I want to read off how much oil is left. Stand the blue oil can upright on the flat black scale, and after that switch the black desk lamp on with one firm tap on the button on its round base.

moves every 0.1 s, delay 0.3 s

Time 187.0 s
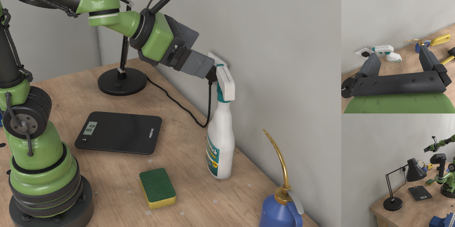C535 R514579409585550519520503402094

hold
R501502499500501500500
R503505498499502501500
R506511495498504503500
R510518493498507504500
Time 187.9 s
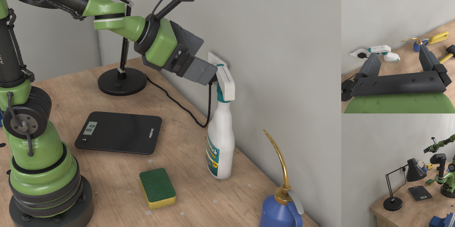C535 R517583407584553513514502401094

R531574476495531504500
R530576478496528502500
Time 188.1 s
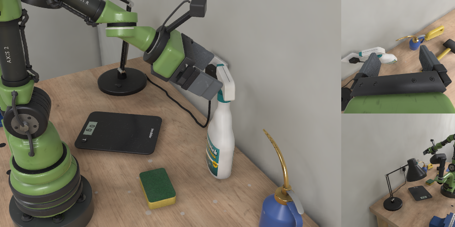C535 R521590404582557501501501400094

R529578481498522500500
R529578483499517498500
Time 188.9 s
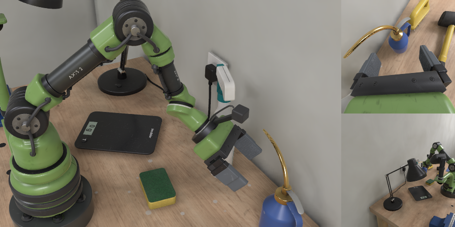C535 R540635392572558463457497410094

R503504499
hold
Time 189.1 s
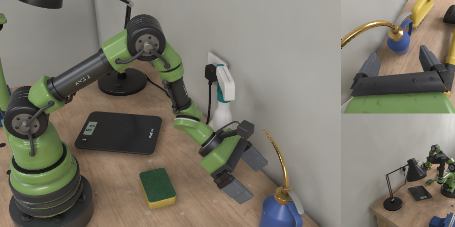C535 R544643391573557462455499411094

hold
R501501500
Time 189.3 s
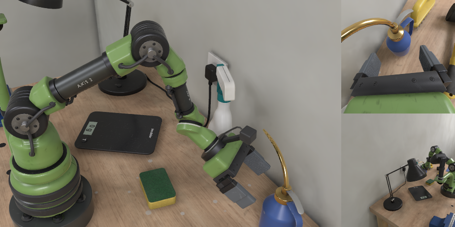C535 R545646391573557462454500411094

R504504498
R509508496
R516515492
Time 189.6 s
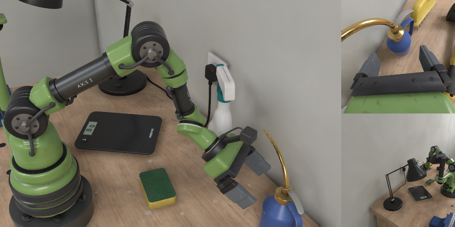C535 R545646390573557462454500411094

R521520489
R523522488
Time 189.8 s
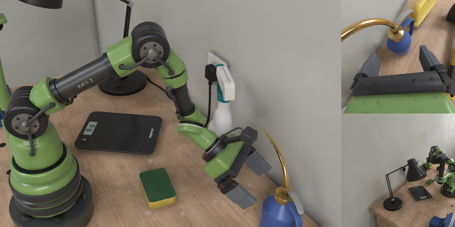C535 R546646390573557462454500411094

R522521488
R518517491
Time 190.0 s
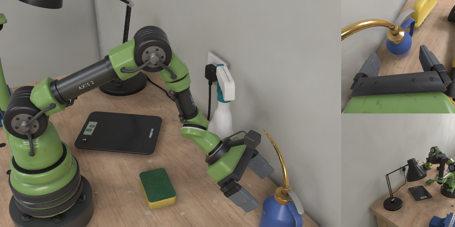C535 R548648389573557462454500411094

R514513492
R511510495
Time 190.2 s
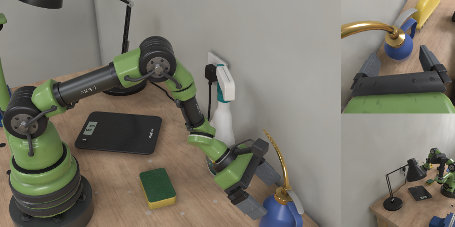C535 R552652387573557462454500411094

R509508496
R507506497
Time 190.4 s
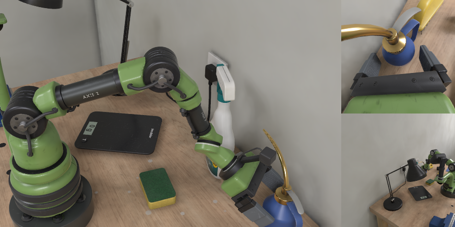C535 R555655385573557462454500411094

R505504497500500500460
R503502498500500500460
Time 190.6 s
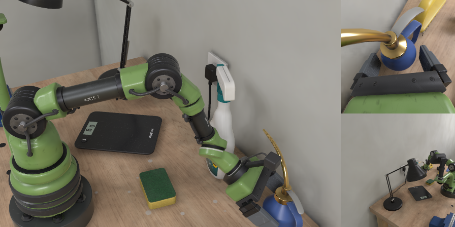C535 R557657384573557462454500411094

R501500499500500500460
R500500500500500500490
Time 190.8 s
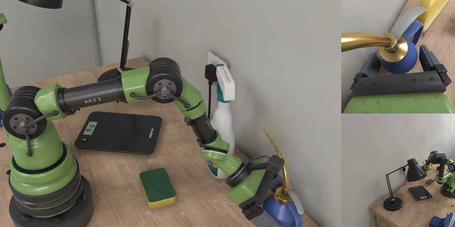C535 R558658384573557462454500411094

R500500500500500500490
R500500500500500500490
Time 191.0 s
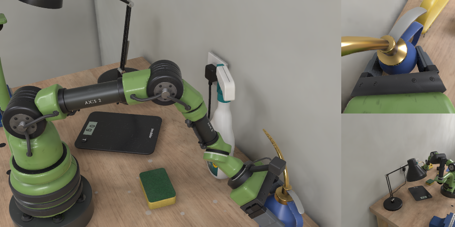C535 R559658383573557462454500411076

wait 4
R498493500
R494487499500501501500
R485483497500503501500
R475484495500505501500
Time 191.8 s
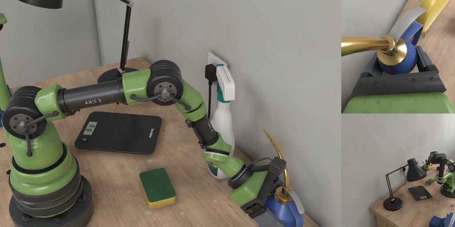C535 R559658383573557462454500411076

R466486495500505500500
R463488496500505500500
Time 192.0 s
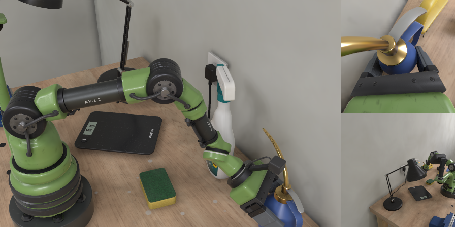C535 R558657383573558462454500411076

R468491497
R476494499500503500500
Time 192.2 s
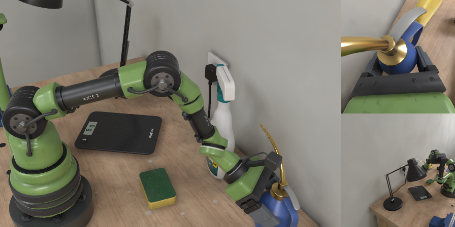C535 R555654383571558461452500412076

R486496499
hold
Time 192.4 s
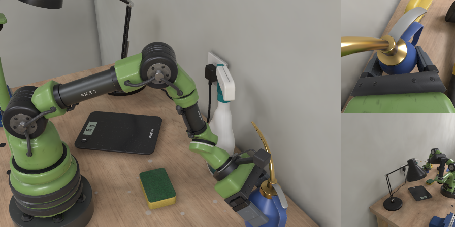C535 R549652382570558459450500414076

R498499500
hold
